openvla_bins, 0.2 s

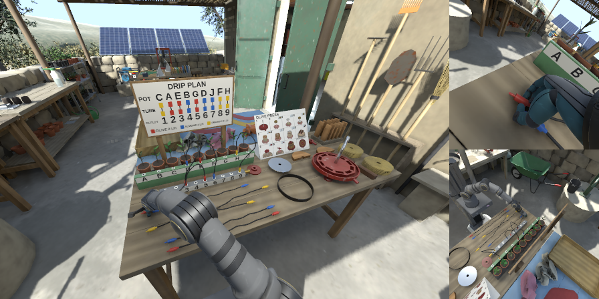R -365 299 758, -18 86 48, -46 -50 73, 5, tips 15 27 90, 15 52 91, 5 36 62. Base. Head -20 34. Camera 1513, 0 -82 -57

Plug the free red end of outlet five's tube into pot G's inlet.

128 128 128 128 128 128 6 128 128 128 128 126 128 128 128 128 128 128 128 128 128
